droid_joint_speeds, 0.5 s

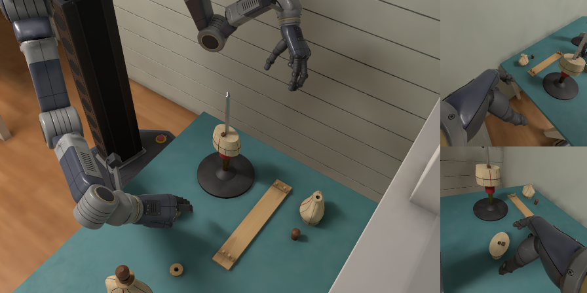R joints 23 41 -11 56 52 -98 -51, 527 -200 83, -34 27 -90, 62 79 0, 96, tips 15 -12 123, 24 105 125, 6 107 125, -10 40 66, -21 39 60. L joints 41 27 -13 105 45 -101 -4, 470 265 201, -3 -42 -91, -100 9 0, 92, tips 15 7 124, 23 -100 125, 7 -100 125, -10 -40 66, -21 -39 60. Torso joints 549. Base. Camera 1035 -482 989, -47 44 -77, 67 74 1

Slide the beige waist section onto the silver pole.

[-0.01, -0.11, -0.01, 0.05, -0.02, 0.06, -0.02, 0.05, 0.000, 0.010, 0.001, 0.000, -0.011, 0.003, 0.000, -0.010, 0.000, 0.000, 0.000, 0.000, 0.000, 0.000, 0.000, 0.00, 0.00, 0.00, 0.00, 0.00, 0.00, 0.00, 0.04, 0.000, 0.000, 0.000, 0.000, 0.000, 0.000, 0.000, 0.000, 0.000, 0.000, 0.000, 0.000, 0.000, 0.000, 0.000, 0.000, 0.000, 0.000, 0.000]
